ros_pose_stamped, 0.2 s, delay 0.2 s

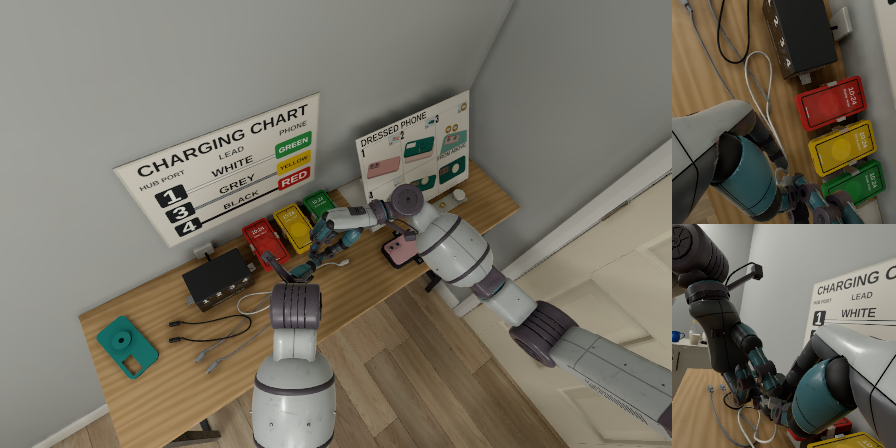R 772 2 137, -5 70 -71, 52 62 58, 0, tips 22 44 153, 24 70 155, 9 54 84. L 756 31 132, 37 -82 -44, -13 -51 85, 12, tips 22 -36 153, 23 -81 155, 9 -54 93. Base. Camera 481 244 926, 36 -36 -86, -58 -81 9
right_pose: {position: {x: 0.7715, y: 0.0019, z: 0.1370}, orientation: {x: -0.243, y: -0.891, z: -0.361, w: 0.125}}
right_gripper: {position: 0.0000}
right_thumb: {thumb_x: 0.0219, thumb_y: 0.0440, thumb_z: 0.1529}
right_index: {index_x: 0.0244, index_y: 0.0696, index_z: 0.1551}
right_middle: {middle_x: 0.0092, middle_y: 0.0543, middle_z: 0.0841}
left_pose: {position: {x: 0.7562, y: 0.0307, z: 0.1324}, orientation: {x: 0.848, y: 0.035, z: 0.195, w: 0.492}}
left_gripper: {position: 0.0118}
left_thumb: {thumb_x: 0.0216, thumb_y: -0.0356, thumb_z: 0.1531}
left_index: {index_x: 0.0230, index_y: -0.0813, index_z: 0.1550}
left_middle: {middle_x: 0.0086, middle_y: -0.0544, middle_z: 0.0929}
base: {forward: 0.0000, left: 0.0000, turn_left: 0.000}

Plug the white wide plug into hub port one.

right_pose: {position: {x: 0.7712, y: 0.0017, z: 0.1377}, orientation: {x: -0.243, y: -0.891, z: -0.361, w: 0.125}}
right_thumb: {thumb_x: 0.0226, thumb_y: 0.0481, thumb_z: 0.1520}
right_index: {index_x: 0.0254, index_y: 0.0663, index_z: 0.1539}
right_middle: {middle_x: 0.0092, middle_y: 0.0546, middle_z: 0.0837}
left_pose: {position: {x: 0.7569, y: 0.0259, z: 0.1304}, orientation: {x: 0.848, y: 0.035, z: 0.197, w: 0.492}}
left_gripper: {position: 0.0114}
left_thumb: {thumb_x: 0.0217, thumb_y: -0.0354, thumb_z: 0.1531}
left_index: {index_x: 0.0235, index_y: -0.0807, index_z: 0.1543}
left_middle: {middle_x: 0.0086, middle_y: -0.0544, middle_z: 0.0930}
